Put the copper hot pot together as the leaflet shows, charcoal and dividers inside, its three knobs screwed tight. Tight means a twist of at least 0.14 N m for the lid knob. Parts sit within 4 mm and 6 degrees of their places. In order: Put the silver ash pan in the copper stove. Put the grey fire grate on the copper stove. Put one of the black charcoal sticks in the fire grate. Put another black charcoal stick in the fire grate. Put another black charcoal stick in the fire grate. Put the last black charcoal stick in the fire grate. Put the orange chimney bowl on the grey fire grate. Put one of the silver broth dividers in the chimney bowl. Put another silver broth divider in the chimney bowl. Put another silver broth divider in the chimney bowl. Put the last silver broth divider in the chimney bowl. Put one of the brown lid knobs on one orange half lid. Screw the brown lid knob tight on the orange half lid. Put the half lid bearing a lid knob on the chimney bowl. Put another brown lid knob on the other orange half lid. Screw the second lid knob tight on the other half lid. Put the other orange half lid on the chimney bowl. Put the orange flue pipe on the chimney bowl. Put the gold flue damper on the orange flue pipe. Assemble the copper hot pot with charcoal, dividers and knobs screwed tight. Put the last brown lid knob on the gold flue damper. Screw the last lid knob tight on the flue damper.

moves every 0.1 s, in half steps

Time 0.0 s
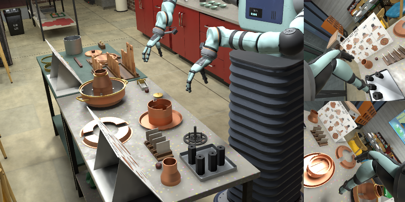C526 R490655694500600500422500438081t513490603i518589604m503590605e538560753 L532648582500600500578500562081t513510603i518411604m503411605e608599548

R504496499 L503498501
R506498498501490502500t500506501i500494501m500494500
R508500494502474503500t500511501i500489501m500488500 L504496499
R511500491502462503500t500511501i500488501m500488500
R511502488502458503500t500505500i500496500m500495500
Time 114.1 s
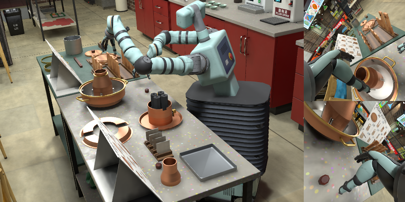C526 R468713775500600500405500532081t513489603i518589604m504590605e511672839 L429656740500600501564501424081t513511603i518411604m503410606e478655672

B525478499
B517485499
hold
hold
hold
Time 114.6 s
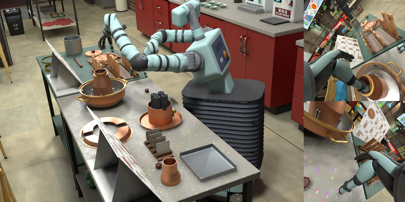C526 R464712782500600500405500532081t513489603i518589604m504590605e506671847 L426656747500600501564501423081t513511603i518411604m503410606e474654680

hold
hold
hold
hold
hold
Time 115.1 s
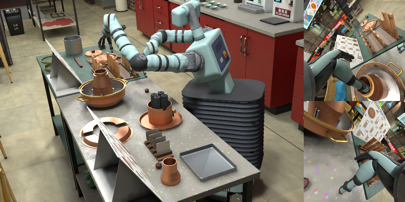C526 R464713783500600500405500533081t513489603i518589604m504590605e506671848 L425657748501600501564500423081t513511603i518411604m503410606e473655681

hold
hold
hold
hold
hold
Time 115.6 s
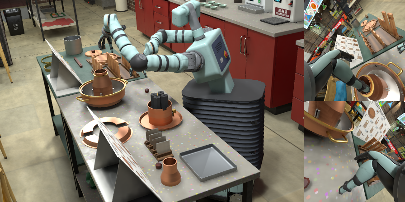C526 R464713783500600500405500533081t513489603i518589604m504590605e506672848 L425657748501600500564500423081t513511603i518411604m503410606e473655681

hold
hold
hold
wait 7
B499501500
B492509500
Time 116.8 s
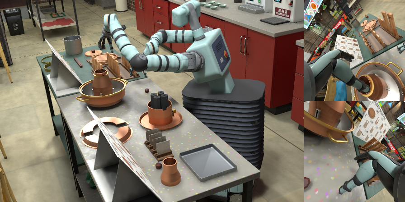C526 R464713783500600500405500532081t513489603i518589604m504590605e506671847 L425657748501600500564500423081t513511603i518411604m503410606e473655680

B482519501
B475525502
B477524502
B486515501
hold
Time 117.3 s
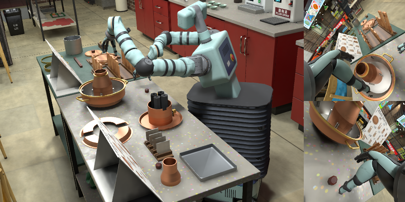C526 R470712766500600501405500532081t513489603i518589604m504590605e511671833 L431656731500600502565501424081t513511603i518411604m503410606e479655666

hold
hold
hold
hold
hold
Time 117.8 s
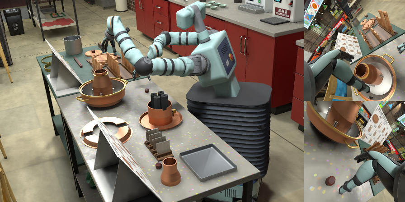C526 R469713768500600500405500532081t513489603i518589604m504590605e511671833 L431656732500600501565500424081t513511603i518411604m503410606e479655666

hold
hold
hold
hold
hold
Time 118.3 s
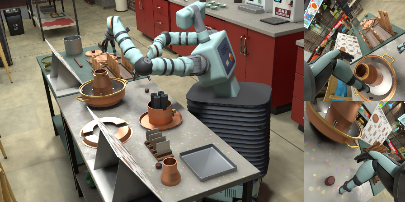C526 R469713768500600500405500532081t513489603i518589604m504590605e511671833 L430657733501600501565500424081t513511603i518411604m503410606e479655666

hold
hold
B505494500
B515484500
B522476500
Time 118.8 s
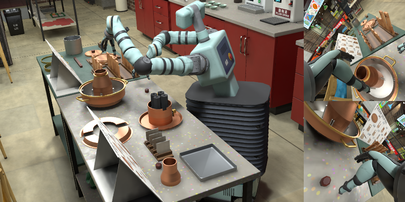C526 R467712773500600500405500532081t513489603i518589604m504590605e510672838 L429656738500600501565501424081t513511603i518411604m503410606e477655671

B522475500
B516482500
hold
hold
hold
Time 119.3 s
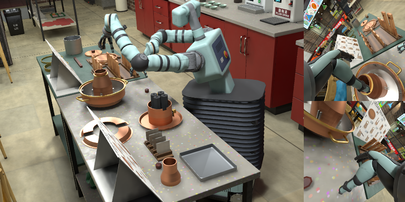C526 R465712781500600500405500532081t513489603i518589604m504590605e506671847 L426656746500600501565501424081t513511603i518411604m503410606e475654679

hold
hold
hold
hold
hold
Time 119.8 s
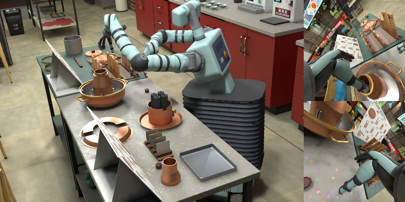C526 R464713782500600500405500532081t513489603i518589604m504590605e506671847 L425657747501600500565500424081t513511603i518411604m503410606e474655680

hold
hold
hold
hold
hold
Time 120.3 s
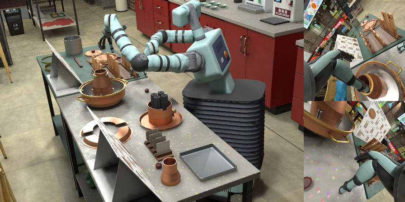C526 R464713782500600500405500532081t513489603i518589604m504590605e506672847 L425657747501600500565500424081t513511603i518411604m503410606e474655680

hold
hold
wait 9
B498503500
B490511500
B480520500
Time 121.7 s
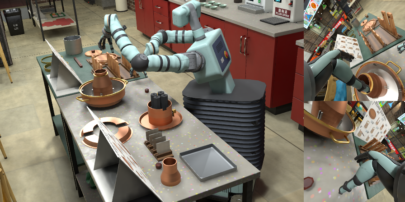C526 R464713781500600499405500532081t513489603i518589604m504590605e507671844 L426657746501600500565500424081t513511603i518411604m503410606e475655677

B476525500
B480522500
B489512500
hold
hold
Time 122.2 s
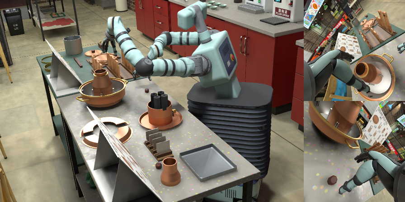C526 R470713767500600500405500532081t513489603i518589604m504590605e512672833 L431657732501600501565500424081t513511603i518411604m503410606e479655667

hold
hold
hold
hold
hold
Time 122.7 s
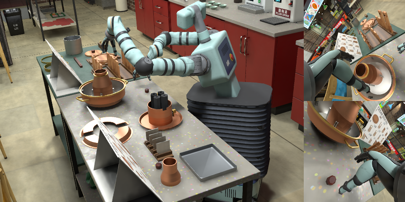C526 R470713768500600500405500532081t513489603i518589604m504590605e512671833 L431656732500600501565500424081t513511603i518411604m503410606e480655666

hold
hold
hold
hold
hold
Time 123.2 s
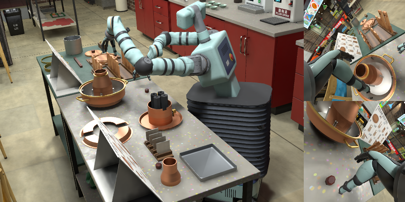C526 R469713768500600500405500532081t513489603i518589604m504590605e512671833 L431657733501600501565500424081t513511603i518411604m503410606e480655666

B501499500
B508493500
B518483501
B525476501
B525477500
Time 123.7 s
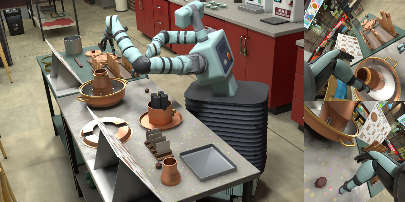C526 R466713776500600500405500532081t513489603i518589604m504590605e508672842 L427657741501600501565500424081t513511603i518411604m503410606e475655675

B517485500
hold
hold
hold
hold
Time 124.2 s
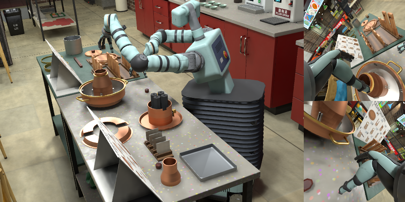C526 R464712781500600500405499532081t513489603i518589604m504590605e505671846 L425656745500600501565501424081t513511603i518411604m503410606e474654679

hold
hold
hold
hold
R504496499
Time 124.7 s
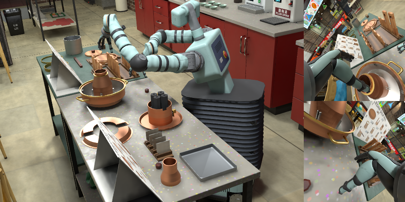C526 R463713782500600500405500532081t513489603i518589604m504590605e505671847 L424657747500600501565500424081t513511603i518411604m503410606e473655679

hold
hold
hold
hold
hold
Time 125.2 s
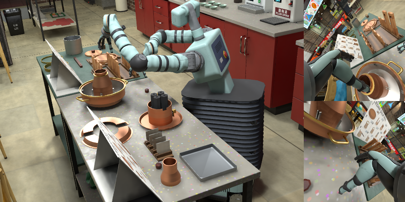C526 R463713782500600500405500532081t513489603i518589604m504590605e505671847 L424657747501600501565500424081t513511603i518411604m503410606e473655680

hold
R503496501
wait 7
B497502500
B489509500
B479517501
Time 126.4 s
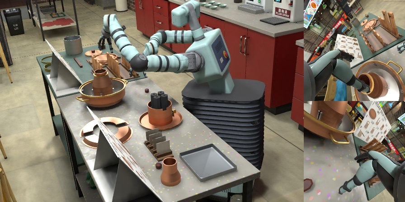C526 R464713780500600499405501532081t513489603i518589604m504590605e506671844 L425657746501600500565499424081t513511603i518411604m503410606e475655677

B474521501
B477518501
B487510501
hold
hold
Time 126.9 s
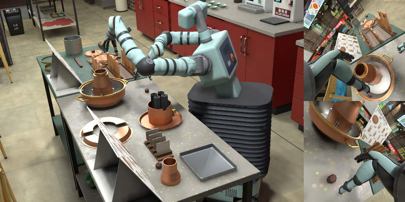C526 R470713768500600500405500532081t513489603i518589604m504590605e512672834 L432656733500600501565500424081t513511603i518411604m503410606e480655667

hold
hold
hold
hold
hold
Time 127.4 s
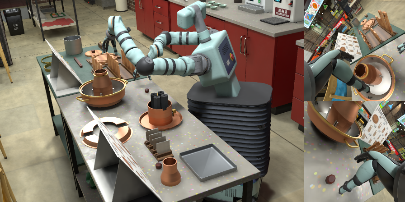C526 R470713768500600500405500531081t513489603i518589604m504590605e512671834 L432656733500600501565500424081t513511603i518411604m503410606e481655667

hold
hold
hold
L504496499
hold
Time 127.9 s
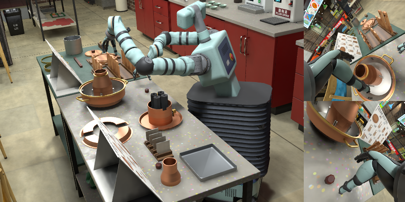C526 R470713769500600500405500532081t513489603i518589604m504590605e512671834 L431657734500600501565500424081t513511603i518411604m503410606e481655667

B502498500
B510491499
B520482497
B525478497
B522480497
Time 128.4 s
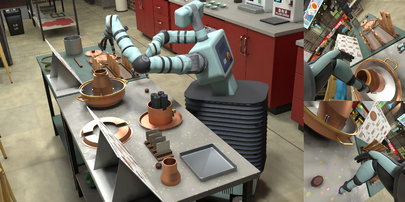C526 R467713776500600500405500532081t513489603i518589604m504590605e508672844 L428657741500600501565500424081t513511603i518411604m503410606e475655677

B513488498
hold
hold
hold
hold
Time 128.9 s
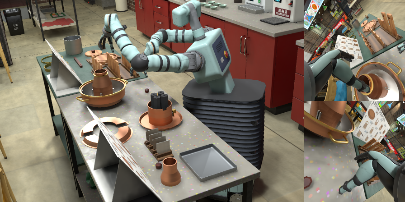C526 R464712782500600500405500532081t513489603i518589604m504590605e506671847 L426656747500600501564501423081t513511603i518411604m503410606e474655680

hold
hold
hold
hold
hold
